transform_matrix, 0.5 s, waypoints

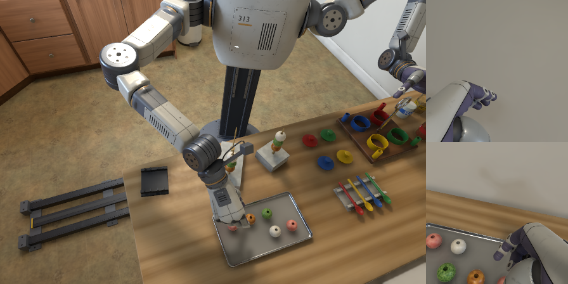R 658 1 75, -12 43 -89, 96 27 1, 22, tips 15 21 125, 15 73 126, 7 43 74, -10 41 66, -21 39 60. L 371 443 295, 87 -48 -6, -46 -78 -42, 96, tips 15 12 123, 21 -106 124, 4 -106 125, -13 -107 122, -28 -104 102. Base. Camera 921 -95 755, -59 -1 -81, -9 99 5
right matrix: -0.246 0.962 -0.117 0.658 0.860 0.272 0.432 0.001 0.448 0.005 -0.894 0.075; gripper: 0.022; thumb: 0.015 0.021 0.125; index: 0.015 0.073 0.126; middle: 0.007 0.043 0.074; ring: -0.010 0.041 0.066; little: -0.021 0.039 0.060
left matrix: -0.156 -0.463 0.873 0.371 -0.399 -0.779 -0.484 0.443 0.903 -0.424 -0.063 0.295; gripper: 0.096; thumb: 0.015 0.012 0.123; index: 0.021 -0.106 0.124; middle: 0.004 -0.106 0.125; ring: -0.013 -0.107 0.122; little: -0.028 -0.104 0.102
base: 0.000 0.000 0.000

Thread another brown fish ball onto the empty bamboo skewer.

right matrix: -0.245 0.962 -0.118 0.651 0.860 0.272 0.432 0.020 0.448 0.004 -0.894 0.032; middle: 0.007 0.043 0.073; ring: -0.010 0.041 0.065; little: -0.021 0.039 0.059
left matrix: -0.156 -0.463 0.873 0.371 -0.399 -0.779 -0.484 0.443 0.904 -0.424 -0.063 0.295
